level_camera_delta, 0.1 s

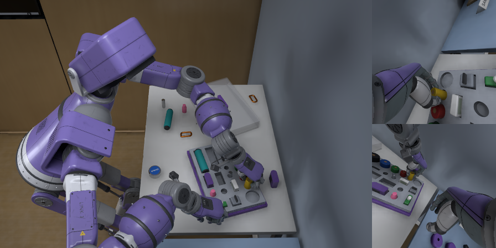R 69 1010 493, 0 100 0, 100 0 10, 31, tips 15 24 124, 24 70 125, 6 70 126, -10 40 66. L 226 1070 669, 10 97 22, -87 -2 49, 19, tips 15 -29 125, 23 -63 125, 6 -62 126, -10 -43 56. Base. Camera 1141, 0 75 66, 100 0 0

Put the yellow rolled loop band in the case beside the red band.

R500500500500500500499t500501500i500500500m500500500r500500499 L500505500500500500485t500488497i500504499m500506498r500501501 B500500500
